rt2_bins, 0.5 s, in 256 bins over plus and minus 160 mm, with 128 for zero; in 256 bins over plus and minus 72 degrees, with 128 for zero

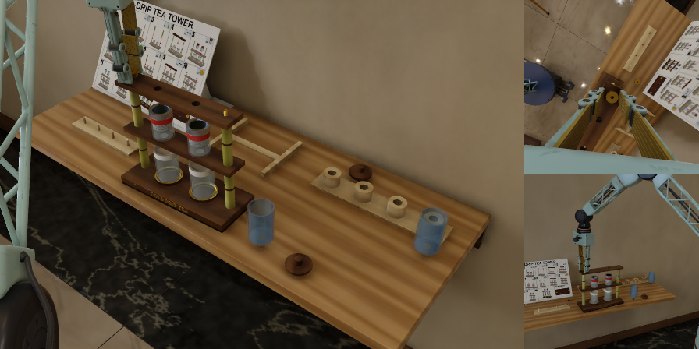R 820 351 306, 0 0 -100, 99 13 0, 39. Base. Camera -164 -387 957, 72 30 -63, 39 -92 0

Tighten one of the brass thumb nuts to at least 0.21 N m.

0 128 128 128 128 129 206 199 128 128 128
